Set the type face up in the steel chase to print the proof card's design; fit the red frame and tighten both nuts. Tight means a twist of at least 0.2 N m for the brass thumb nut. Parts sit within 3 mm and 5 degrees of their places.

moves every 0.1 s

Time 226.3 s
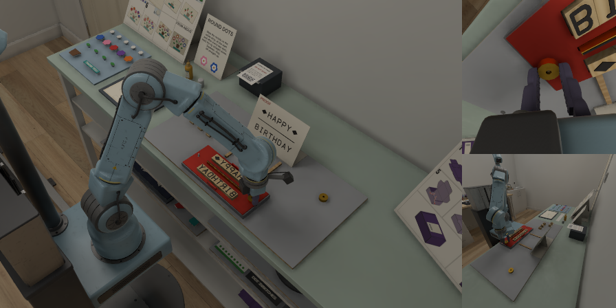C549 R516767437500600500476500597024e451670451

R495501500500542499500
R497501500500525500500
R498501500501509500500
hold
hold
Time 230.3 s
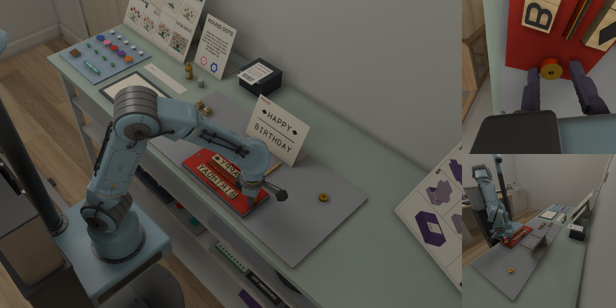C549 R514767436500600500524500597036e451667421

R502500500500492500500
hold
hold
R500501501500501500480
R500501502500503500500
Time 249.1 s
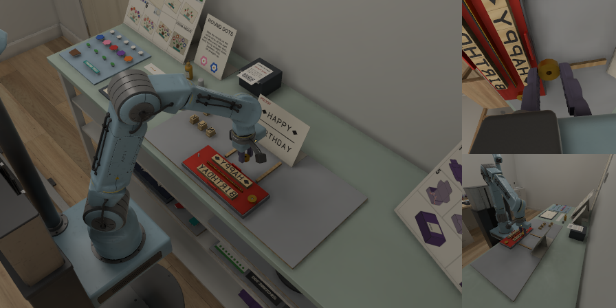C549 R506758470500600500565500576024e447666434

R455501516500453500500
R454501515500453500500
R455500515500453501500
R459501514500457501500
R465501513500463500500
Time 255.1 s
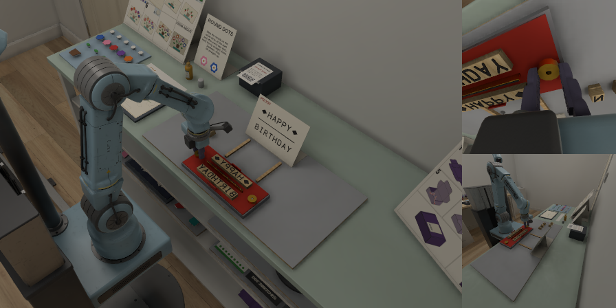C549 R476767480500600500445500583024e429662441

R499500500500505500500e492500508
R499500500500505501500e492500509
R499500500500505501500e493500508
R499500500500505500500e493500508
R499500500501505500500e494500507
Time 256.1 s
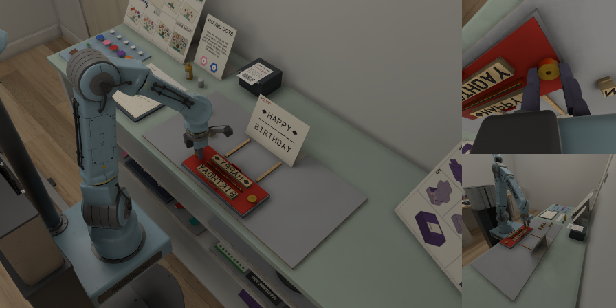C549 R475767480500600500461500592024e422662448

R499500500500504501500
hold
hold
R500500498500500500512e497500502
R501500498500497500500e496501503
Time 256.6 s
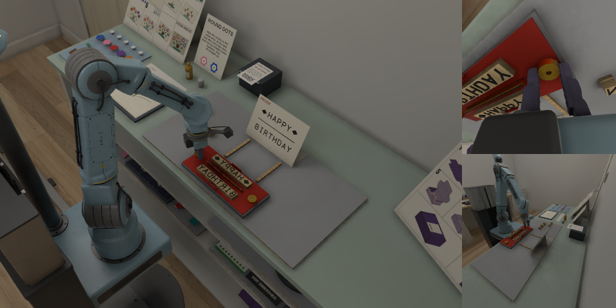C549 R475767480500600500464500593027e421662450

R503500498500484500500e499501503
R505500500500470500500
R505500503499459500500
R505500505499452500500
R503500506500449500500
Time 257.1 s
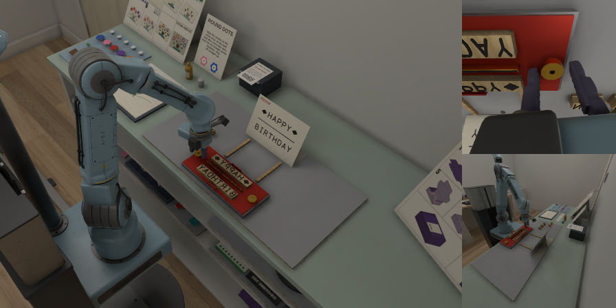C549 R477767481500600500413500549036e422663451

R502500507500448500500
R501500508500447500500
R499500509500446500500
R497499508500446499500
R496500507499445499500
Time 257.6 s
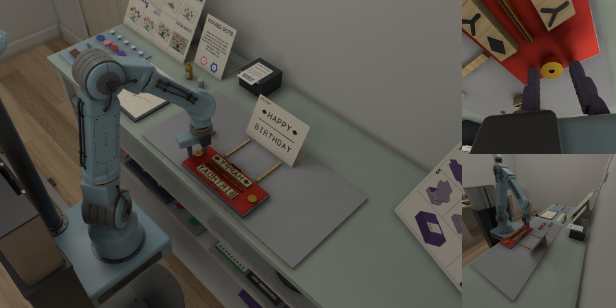C549 R477767485500600501413500451036e425663450

R495500506499444500500
R494500505500444500500
R492500504500445500500
R492500502500446499500
R492500500499447499500
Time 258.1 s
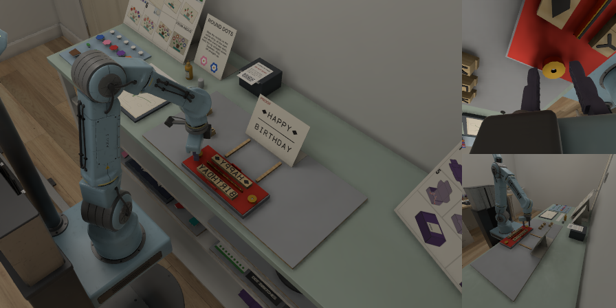C549 R473767487500600501498501400036e425663448

R492500498499448500500
R493500497500448500500
R494500495500448500500
R495500494500448499500
R496500494500449499500
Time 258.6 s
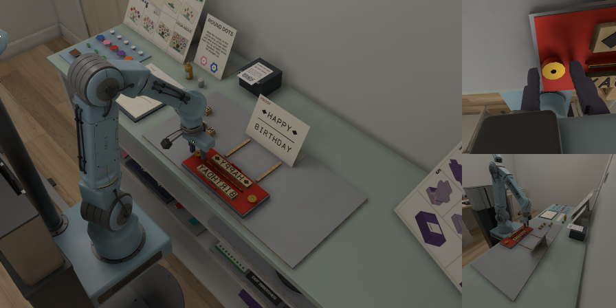C549 R470767485500600501582500443036e424662444

R497499494500451500500
R498500493499452500500
R499501493499451499500
R501500493500452499500
R503500493500453500500
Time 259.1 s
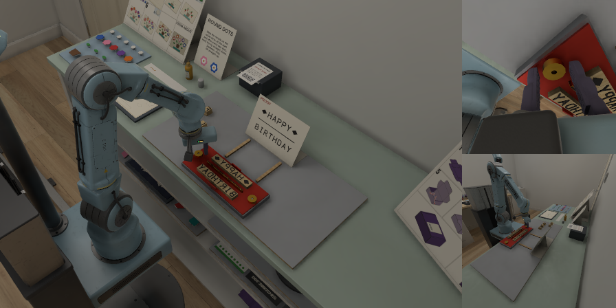C549 R470767481500600500595500530036e424661441

R504500494500454500500
R504500495500453500500
R505500495500453499500
R506500496500454499500
R507500497499453500500
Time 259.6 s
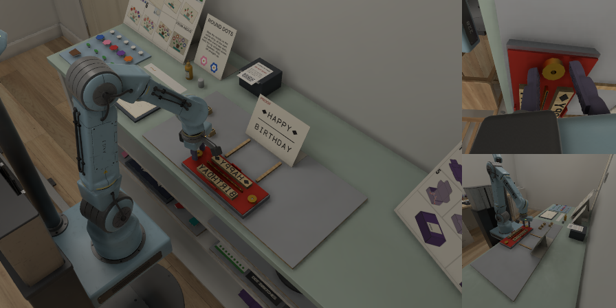C549 R472767479500600500537500593036e425661440

R507500499499453500500
R506500500500459500500
R504500500500474500500
R502500500500489500500
R500500500500495500500
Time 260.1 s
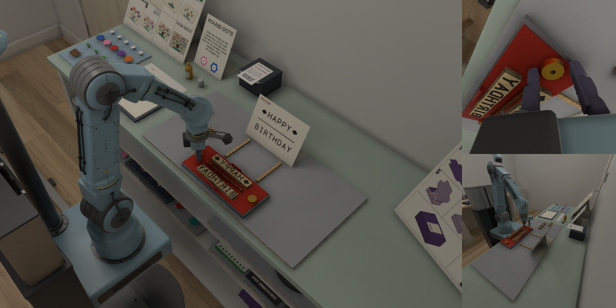C549 R474767479500600500487500599036e426662441

R500500501500496500500
R500500501500496500500
R501500500500496500500
R501500500500496500500
R501500501500496500500
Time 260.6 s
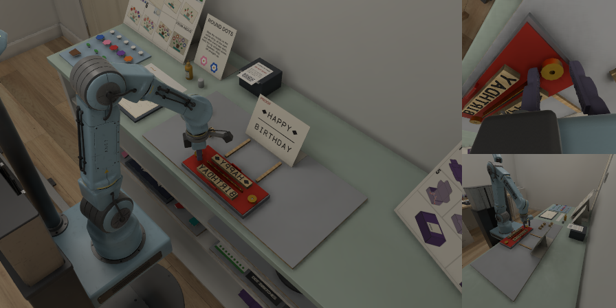C549 R475767479500600500479500598036e426662441

R500500501500496500500
R500500500500496500500
R501500500500496500500
R501500500500496500500
R500500501500495500500
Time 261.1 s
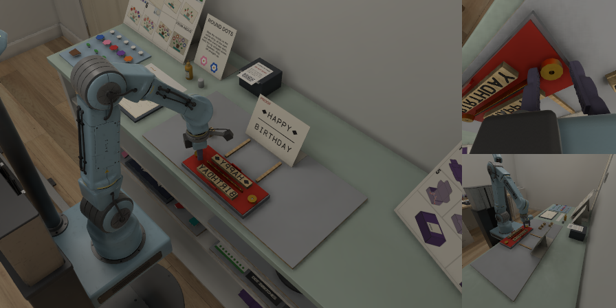C549 R475767479500600500471500596036e427662441

R500500501500495500500e503499497
R501500501500496500500e506500495
R501500500500496500500e506500494
R500500500500496500500e505500495
Re503500497
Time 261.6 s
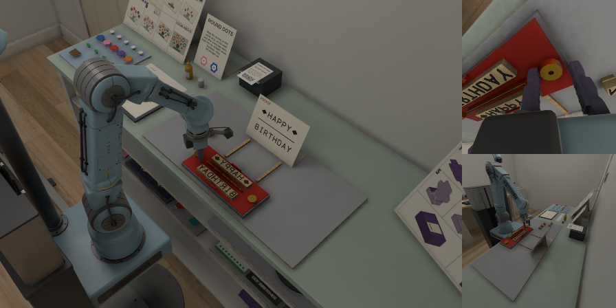C549 R475767479500600500464500593036e429662439

hold
hold
R500500502500500500480
R499500502500502500500
R498500501500515500500
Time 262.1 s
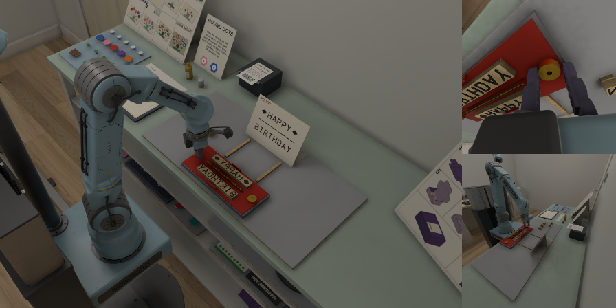C549 R475767480500600500468500595025e429662439

R496500500500531500500
R495500500500541500500
R495500500501546500500
R495500501501548500500
R495500502501548500500
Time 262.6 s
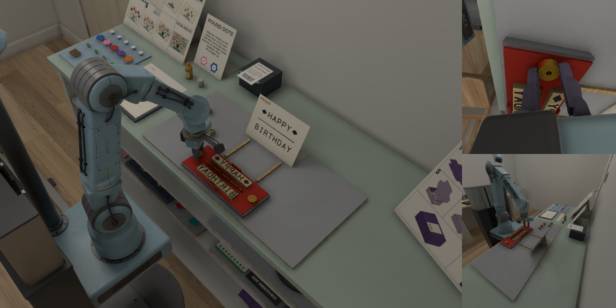C549 R472767480500600500547500588024e428661439

R495500503501548500500
R496500503501547501500
R496500504501547501500
R497500504500547500500
R498500505500548500500
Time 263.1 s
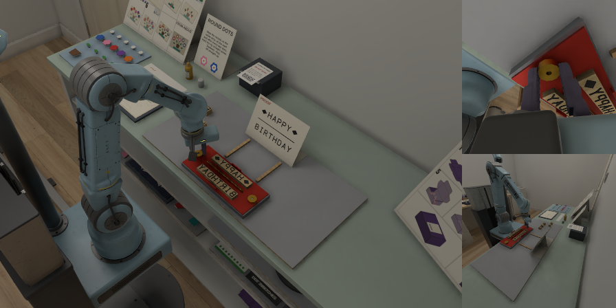C549 R471767482500600500598500519024e427661439

R498500505501549501500
R499500505501548501500
R500500505500548500500
R501500504500548501500
R501500504501549501500
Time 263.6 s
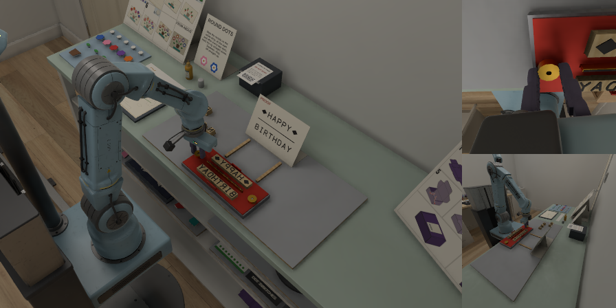C549 R471767485500600500575500434024e428662441

R502500504501550501500
R503500503501550501500
R503500502501551501500
R504500502501550501500
R504500501501551501500
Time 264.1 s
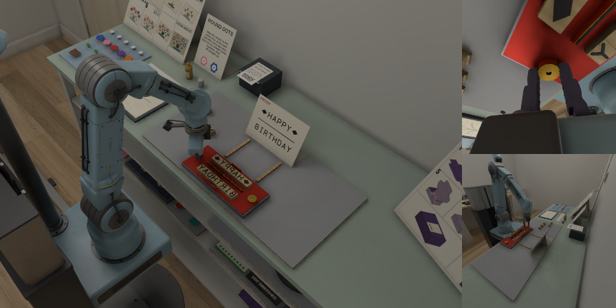C549 R474767486501600500490500400024e429662443

R504500500501552501500
R504500499501553501500
R503500498501553501500
R503500497502553500500
R502500496502554500500
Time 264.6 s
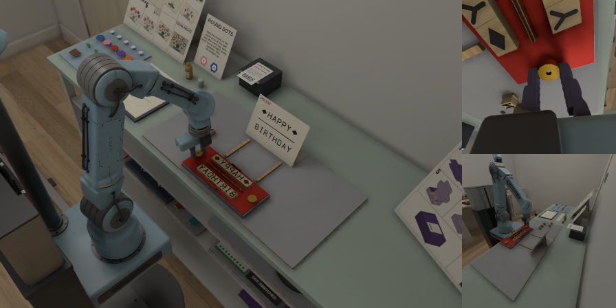C549 R476767484500600500411500454024e429662444

R501500496501553500500
R500500496501553500500
R499500495501552500500
R499500496501551500500
R498500496501551500500
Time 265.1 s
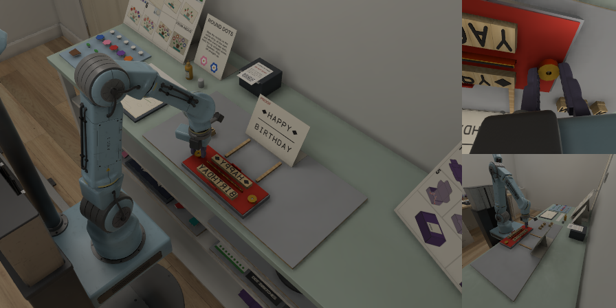C549 R476767481500600499412500548024e428662444

R497500496501550500500
R497500498501537500500
R498500499501519500500
R499500500501508500500
R499500500501506500500
